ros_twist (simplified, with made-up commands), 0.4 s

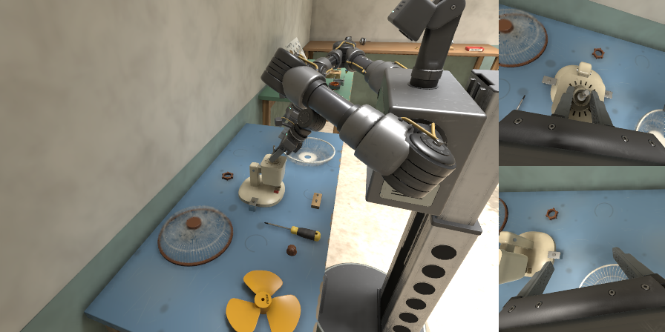R 493 -297 185, 52 17 -84, 31 -95 0, 110. L 457 -65 185, 62 3 -79, 5 -100 0, 31. Base. Camera 206 800 728, 32 -78 -55, -93 -36 -3

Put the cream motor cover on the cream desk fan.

right_twist: {linear: {x: 0.000, y: 0.000, z: 0.000}, angular: {x: 0.00, y: 0.00, z: 0.00}}
right_gripper: {position: 0.110}
left_twist: {linear: {x: 0.001, y: 0.000, z: 0.000}, angular: {x: 0.00, y: 0.01, z: 0.00}}
left_gripper: {position: 0.050}
cmd_vel: {linear: {x: 0.000, y: 0.000}, angular: {z: 0.000}}
